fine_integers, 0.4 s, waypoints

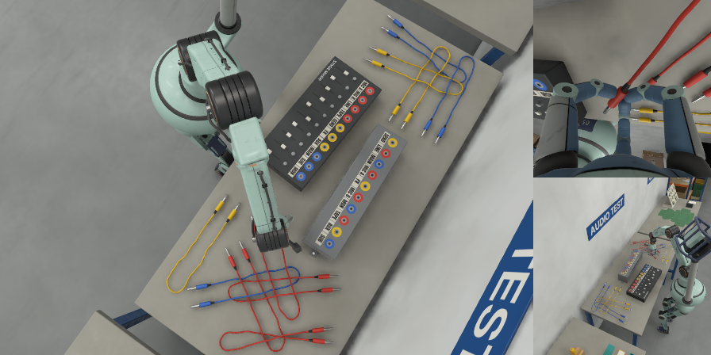R 387 -275 924, -10 19 -98, -60 -80 -9, 8, tips 0 -16 132, 7 7 129, -6 7 130. Base. Camera 433 -377 2143, -11 17 -98, 84 54 0
38707,-27458,92403,-28367,9293,2277,805,0,-1636,13163,724,745,12921,-566,742,12997,0,0,0

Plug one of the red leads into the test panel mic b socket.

42964,-22246,100583,-27234,3374,-814,0,0,-36,12063,-177,-557,11824,33,-761,12000,1,-29,0
